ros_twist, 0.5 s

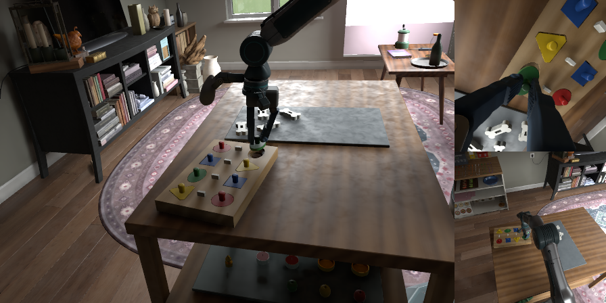R 703 41 77, 7 1 -100, 98 20 7, 15. Base. Camera 483 920 529, 29 -83 -47, -96 -28 -8

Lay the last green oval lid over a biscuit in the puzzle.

twist: {linear: {x: 0.005, y: 0.009, z: -0.030}, angular: {x: 0.00, y: 0.00, z: 0.00}}
gripper: {position: 0.012}
cmd_vel: {linear: {x: 0.000, y: 0.000}, angular: {z: 0.000}}
